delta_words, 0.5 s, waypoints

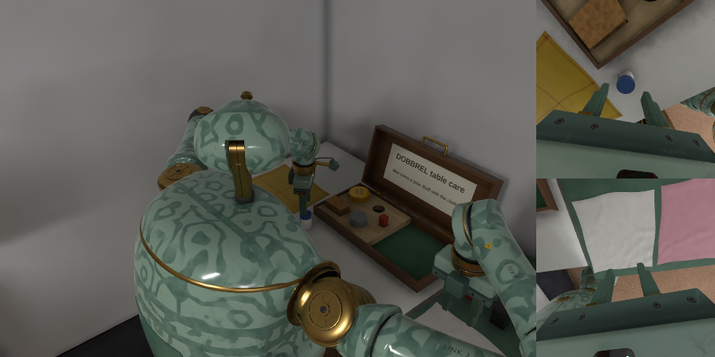R 307 709 577, 0 100 0, 63 -1 -78, 40. L 49 839 1105, -1 100 0, -22 0 -98, 57. Base. Camera 923, -4 56 83, 100 7 0

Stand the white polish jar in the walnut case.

R right 0 L right 3 down 48 B500500500
